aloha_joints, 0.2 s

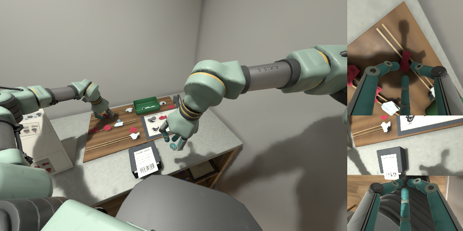R joints 113 10 -94 118 -95 73 -6, 334 101 201, -1 32 -95, 4 -94 -32, 13, tips 0 -15 147, 12 7 147, -12 7 147. L joints 106 70 -125 80 -115 70 24, 518 597 37, 25 19 -95, 82 48 31, 30, tips 0 22 146, 20 -12 146, -20 -11 146. Torso joints 298. Base. Camera 105 27 540, 71 21 -67, 28 -96 0
[1.847, 1.217, -2.173, 1.388, -2.003, 1.217, 0.426, 0.21, 0.000, 0.022, 0.146, 0.020, -0.012, 0.146, -0.020, -0.011, 0.146, 1.967, 0.181, -1.632, 2.058, -1.659, 1.272, -0.103, 0.09, 0.000, -0.015, 0.147, 0.012, 0.007, 0.147, -0.012, 0.007, 0.147, 0.298, 0.000, 0.000, 0.000]

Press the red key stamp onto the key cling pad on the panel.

[1.824, 1.219, -2.176, 1.401, -2.023, 1.175, 0.473, 0.15, 0.000, 0.018, 0.147, 0.017, -0.010, 0.147, -0.017, -0.009, 0.147, 1.968, 0.181, -1.632, 2.057, -1.658, 1.273, -0.104, 0.09, 0.000, -0.015, 0.147, 0.013, 0.007, 0.147, -0.012, 0.007, 0.147, 0.298, 0.000, 0.000, 0.000]
